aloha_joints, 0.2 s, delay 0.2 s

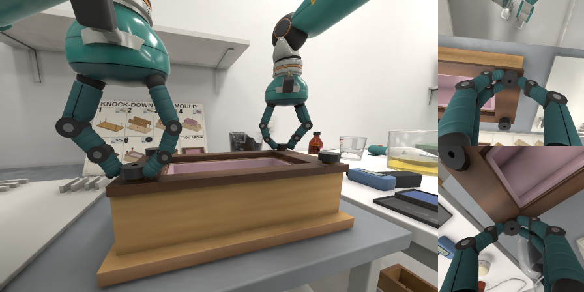R joints 135 45 -115 79 -54 71 149, 559 -100 129, 1 0 -100, 20 98 0, 21, tips 0 -19 145, 12 18 146, -12 20 147. L joints 97 62 -54 131 -78 100 -153, 346 128 129, 0 0 -100, -41 91 0, 20, tips 0 19 145, 12 -19 146, -12 -18 146. Torso joints 436. Base. Head 7 9. Camera 195 11 173, 98 11 -15, 12 -99 0
[1.695, 1.076, -0.948, 2.283, -1.353, 1.741, -2.678, 0.16, 0.000, 0.019, 0.145, 0.012, -0.019, 0.146, -0.012, -0.018, 0.146, 2.347, 0.791, -2.003, 1.377, -0.944, 1.244, 2.598, 0.17, 0.000, -0.019, 0.145, 0.012, 0.018, 0.146, -0.012, 0.020, 0.147, 0.436, 0.000, 0.000, 0.000, 0.116, 0.150]

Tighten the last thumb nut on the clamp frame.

[1.679, 1.067, -0.931, 2.282, -1.359, 1.755, -2.881, 0.20, 0.000, 0.022, 0.145, 0.012, -0.023, 0.147, -0.012, -0.021, 0.146, 2.364, 0.785, -2.032, 1.378, -0.919, 1.230, 2.794, 0.21, 0.000, -0.023, 0.145, 0.012, 0.021, 0.146, -0.012, 0.023, 0.147, 0.436, 0.000, 0.000, 0.000, 0.114, 0.150]
